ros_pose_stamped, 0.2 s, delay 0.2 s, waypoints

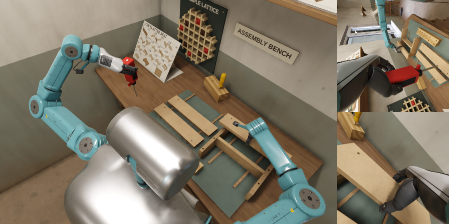R 625 -167 137, 0 -1 -100, 99 -14 1, 73, tips 15 2 125, 24 90 125, 6 90 125. L 374 377 451, 79 5 -62, -7 100 0, 36, tips 16 -21 124, 23 -72 126, 7 -71 125. Base. Camera -44 -172 959, 50 40 -77, 63 -78 0
right_pose: {position: {x: 0.6252, y: -0.1671, z: 0.1366}, orientation: {x: 0.754, y: 0.657, z: -0.001, w: 0.005}}
right_gripper: {position: 0.0733}
right_thumb: {thumb_x: 0.0151, thumb_y: 0.0016, thumb_z: 0.1249}
right_index: {index_x: 0.0238, index_y: 0.0899, index_z: 0.1255}
right_middle: {middle_x: 0.0062, middle_y: 0.0900, middle_z: 0.1252}
left_pose: {position: {x: 0.3736, y: 0.3769, z: 0.4512}, orientation: {x: -0.031, y: 0.899, z: 0.014, w: 0.437}}
left_gripper: {position: 0.0356}
left_thumb: {thumb_x: 0.0160, thumb_y: -0.0212, thumb_z: 0.1238}
left_index: {index_x: 0.0235, index_y: -0.0722, index_z: 0.1257}
left_middle: {middle_x: 0.0066, middle_y: -0.0714, middle_z: 0.1251}
base: {forward: 0.0000, left: 0.0000, turn_left: 0.000}

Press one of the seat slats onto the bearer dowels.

right_pose: {position: {x: 0.6252, y: -0.1671, z: 0.1346}, orientation: {x: 0.754, y: 0.657, z: 0.000, w: 0.001}}
right_gripper: {position: 0.0590}
right_thumb: {thumb_x: 0.0169, thumb_y: 0.0413, thumb_z: 0.1199}
right_index: {index_x: 0.0225, index_y: 0.0684, index_z: 0.1244}
right_middle: {middle_x: 0.0056, middle_y: 0.0695, middle_z: 0.1221}
left_pose: {position: {x: 0.3731, y: 0.3765, z: 0.4529}, orientation: {x: -0.031, y: 0.899, z: 0.014, w: 0.438}}
left_gripper: {position: 0.0204}
left_thumb: {thumb_x: 0.0205, thumb_y: -0.0561, thumb_z: 0.1111}
left_index: {index_x: 0.0214, index_y: -0.0519, index_z: 0.1199}
left_middle: {middle_x: 0.0056, middle_y: -0.0529, middle_z: 0.1179}
base: {forward: 0.0001, left: 0.0003, turn_left: 0.001}
